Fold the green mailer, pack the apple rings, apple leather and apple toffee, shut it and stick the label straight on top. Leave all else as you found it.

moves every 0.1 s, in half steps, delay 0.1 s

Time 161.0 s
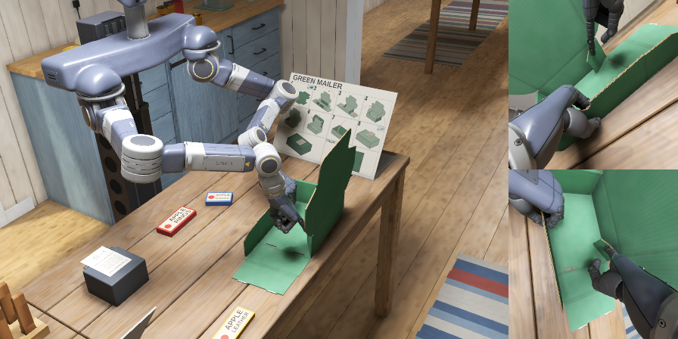C530 R498714540456589489587545521000t538583586i523647592m505540564r490538559l480533559e423639514 L508733585497600495422501563000t517461623i521448626m505450624r488453621l472451609e516678679

R406472491501488502500i503496505e422478470 Le503498496
R396490489501484502500i503498502l500502497e412486473
R395494487499482503500i502502497l500503497
R394500490500482504500i502505494l500502498
R404504491501484502500i501505494
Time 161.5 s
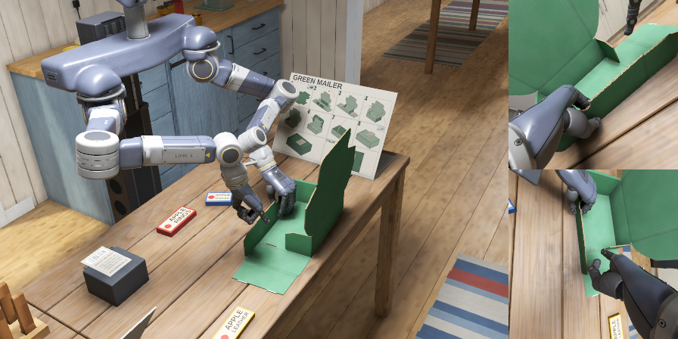C530 R471708537457589482583546532000t538583586i526642599m505540564r490538559l479537555e399634508 L508733586497600495422501563000t517461623i521449626m505450624r488453621l472451609e516677679

R426522495501488502500
R450540496499492503500i500500499e465514499
R477556496i500499501e490524499
R502562495500498500500i500498502e511530499
R526544485500496500500 Lt502466482m499506497r501505497
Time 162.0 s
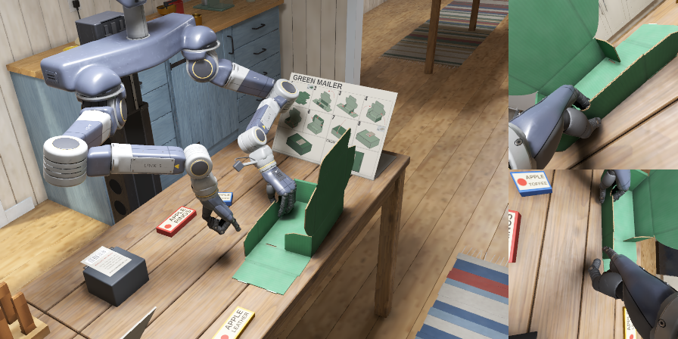C530 R457718535458588479579547539000t538583586i527645595m505540564r490538559l479538554e390640507 L508733586497600495422501563000t517461623i521449626m505450624r488453621l472451609e516677679

R546518472500490500500
R559504470500484500500
R564498476500480500500
R569498489499478498500i499500500e569506510
R572500501499478498500i498501499
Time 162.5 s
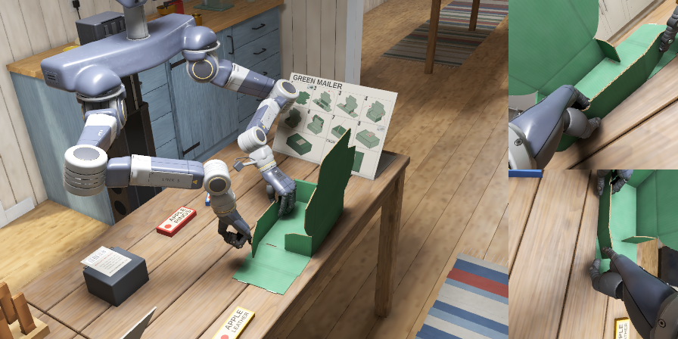C530 R471722528461588474573547550000t538583586i528642598m505540564r490538559l479538554e404644508 L508733585497600495422501563000t516461623i521449626m503450624r488453621l472451609e516678679

R569502517500476500500i498502498
R561506532500474500500i498503497
R549508548499472498500i498503496
R536510558499472498500i500503496e553506521
R527506561500472500500i502502496e543502520
